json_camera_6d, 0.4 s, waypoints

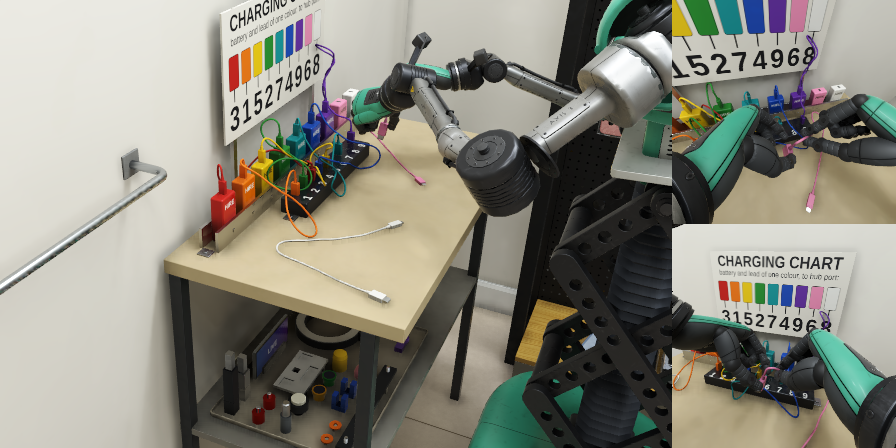R 108 -236 1607, -65 76 -2, -76 -64 12, 0, tips 15 39 125, 17 51 125, 7 45 63, -10 43 56, -22 42 51. L 90 -201 1588, 24 42 88, 92 20 -35, 14, tips 14 -26 125, 16 -68 125, 7 -42 73, -10 -41 64, -22 -40 58. Base. Camera 744, 4 -87 -50
{"right": {"position": [0.108, -0.236, 1.607], "rotation": [-0.085, -0.093, -0.992, -0.756, -0.643, 0.125], "gripper": 0.000, "thumb": [0.015, 0.039, 0.125], "index": [0.017, 0.051, 0.125], "middle": [0.007, 0.045, 0.063], "ring": [-0.010, 0.043, 0.056], "little": [-0.022, 0.042, 0.051]}, "left": {"position": [0.090, -0.201, 1.588], "rotation": [0.320, -0.886, 0.336, 0.916, 0.199, -0.348], "gripper": 0.014, "thumb": [0.014, -0.026, 0.125], "index": [0.016, -0.068, 0.125], "middle": [0.007, -0.042, 0.073], "ring": [-0.010, -0.041, 0.064], "little": [-0.022, -0.040, 0.058]}, "base": [0.000, 0.000, 0.000]}

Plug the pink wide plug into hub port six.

{"right": {"position": [0.108, -0.236, 1.607], "rotation": [-0.085, -0.093, -0.992, -0.756, -0.643, 0.125], "gripper": 0.000, "thumb": [0.016, 0.054, 0.120], "index": [0.019, 0.038, 0.121], "middle": [0.007, 0.045, 0.063], "ring": [-0.010, 0.044, 0.055], "little": [-0.022, 0.042, 0.051]}, "left": {"position": [0.090, -0.201, 1.588], "rotation": [0.347, -0.859, 0.376, 0.913, 0.217, -0.346], "gripper": 0.015, "thumb": [0.015, -0.026, 0.125], "index": [0.016, -0.068, 0.125], "middle": [0.007, -0.042, 0.073], "ring": [-0.010, -0.040, 0.066], "little": [-0.021, -0.039, 0.060]}, "base": [0.000, 0.000, 0.000]}
